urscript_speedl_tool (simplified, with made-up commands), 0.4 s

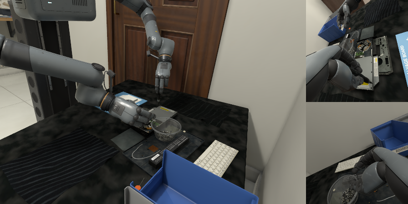R 8 333 573, 72 50 48, 55 -1 -83, 8, tips 17 29 123, 25 63 125, 6 44 75, -13 40 66. L 55 344 853, 1 100 2, 8 -2 100, 8, tips 16 -34 123, 25 -58 124, 6 -59 124, -14 -43 56. Base. Camera 960, 3 44 90, 100 -7 0

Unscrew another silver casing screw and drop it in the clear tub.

right: speedl(in_tool([0.000, 0.000, 0.000, 0.00, 0.00, 0.00]), a=5)
right: rq_move(233)
right: set_thumb([0.000, 0.000, 0.000])
right: set_index([0.000, 0.000, 0.000])
right: set_middle([0.000, 0.000, 0.000])
right: set_ring([0.000, 0.000, 0.000])
left: speedl(in_tool([0.004, 0.002, 0.002, 0.08, 0.01, 1.70]), a=5)
left: rq_move(255)
left: set_thumb([0.000, 0.000, 0.000])
left: set_index([0.000, 0.000, 0.000])
left: set_middle([0.000, 0.000, 0.000])
left: set_ring([0.000, 0.000, 0.000])
set_base([0.000, 0.000, 0.000])
